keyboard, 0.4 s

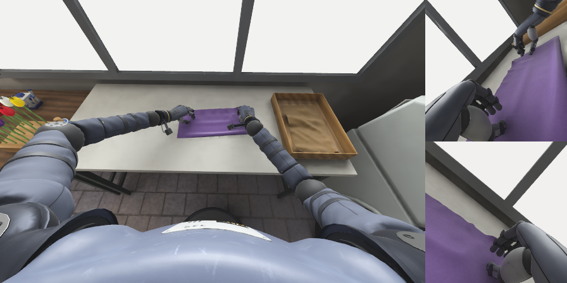R 156 617 556, -3 89 46, -5 -46 88, 17, tips 15 32 123, 21 64 125, 4 64 125, -13 65 122, -27 67 110. L -126 617 533, 37 88 29, -70 47 -54, 18, tips 15 -32 124, 21 -64 125, 4 -65 125, -12 -65 121, -28 -67 109. Base. Head 3 58. Camera 639, 0 85 53, 100 0 0

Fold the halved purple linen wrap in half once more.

R> f1 z4 thumb 0 -1 0 L> f1 s1 z3 thumb 0 1 1
